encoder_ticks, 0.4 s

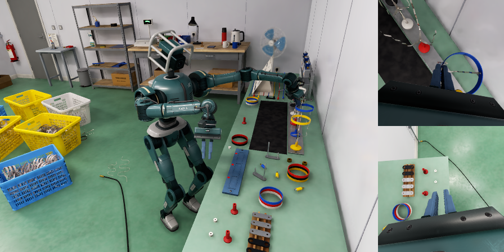R joints 107 30 -97 67 73 -96 83, 630 -287 274, 30 -40 -87, -77 -64 2, 15. L joints 103 51 -102 52 68 -86 73, 581 576 223, 13 48 -87, 96 -29 -2, 4. Torso joints 361. Base. Camera 1261 -882 887, -69 55 -47, 65 76 -6
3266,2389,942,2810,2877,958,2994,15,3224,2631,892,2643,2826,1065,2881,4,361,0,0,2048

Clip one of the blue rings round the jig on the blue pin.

3266,2389,942,2809,2877,958,2994,15,3257,2717,864,2767,2837,1080,2854,0,361,0,0,2048
